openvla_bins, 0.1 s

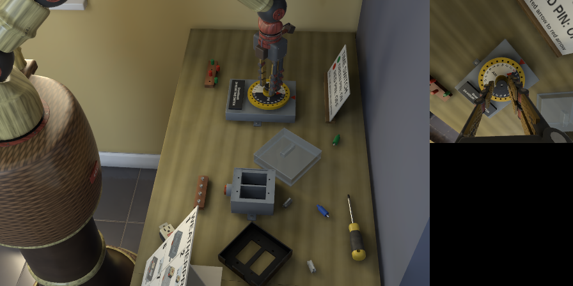R 167 -184 1635, 5 66 75, 69 51 -50, 36. Base. Camera 2055, -5 -67 -74

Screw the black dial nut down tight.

128 128 128 126 102 98 69 128 128 128
